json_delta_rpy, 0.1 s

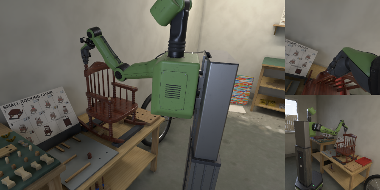R 643 -399 521, 2 0 -100, 80 -60 2, 0, tips 16 41 124, 24 48 125, 6 47 124, -10 41 61. Base. Camera 17 767 838, 18 -90 -39, -98 -21 3

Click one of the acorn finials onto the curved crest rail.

{"arm": {"position": {"x": 0.1, "y": 0.0, "z": 3.8}}}
